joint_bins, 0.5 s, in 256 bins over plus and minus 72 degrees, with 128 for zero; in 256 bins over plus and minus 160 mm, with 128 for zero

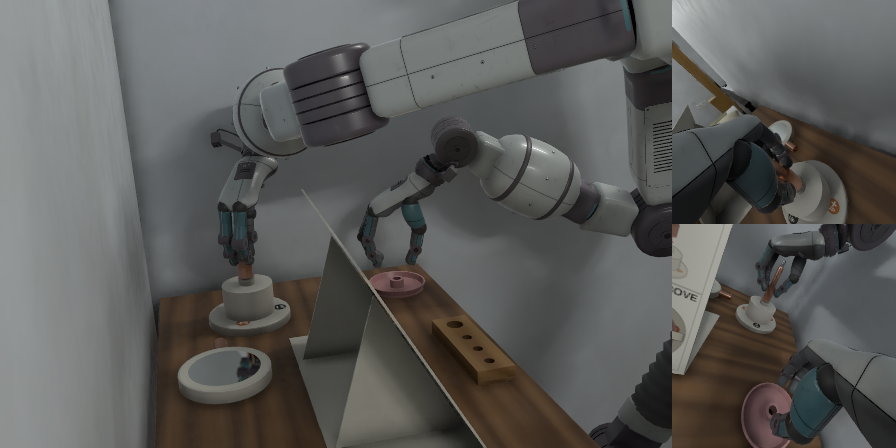R joints 3 16 1 136 8 -83 14, 472 -260 69, 1 0 -100, 100 -7 1, 44, tips 21 26 153, 34 90 155, 9 90 154. L joints 95 -2 -95 65 62 -113 152, 731 -114 133, 0 0 -100, -8 -100 0, 20, tips 21 -36 153, 34 -79 155, 9 -74 155. Torso joints 508. Base. Camera 386 1074 551, 14 -95 -29, -99 -13 -6

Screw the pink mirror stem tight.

128 128 128 128 128 128 128 94 128 128 128 128 128 128 128 128 128 135 138 116 152 115 149 95 5 128 118 126 127 133 127 128 129 126 128 128 128 128
